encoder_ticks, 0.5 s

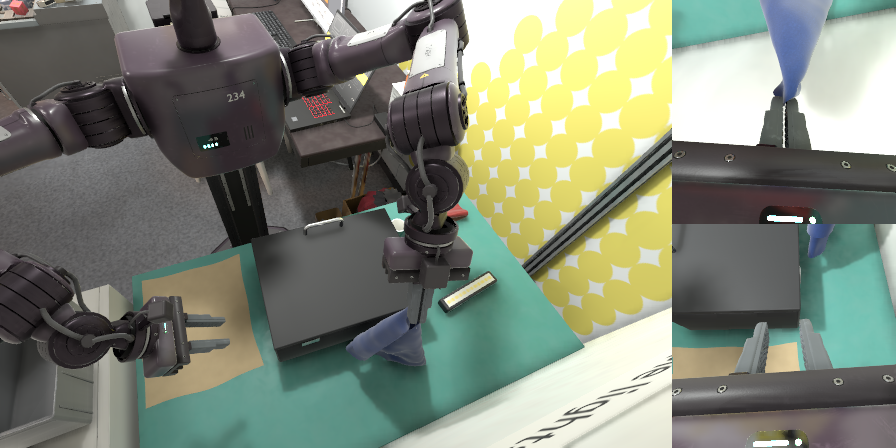R joints 109 62 -109 104 -48 36 60, 506 -143 251, 5 70 -71, 100 -8 0, 30. L joints 128 32 -115 82 -63 18 -57, 650 147 371, 46 -19 -87, 38 93 -1, 2. Torso joints 712. Base. Camera 743 -65 848, -50 30 -82, 44 90 6
3288,2756,811,3234,1501,2458,2735,30,3509,2416,739,2985,1330,2256,1398,2,712,0,0,2048

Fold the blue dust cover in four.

3288,2755,811,3233,1501,2458,2735,30,3575,2389,759,2930,1253,2326,1367,0,712,0,0,2048
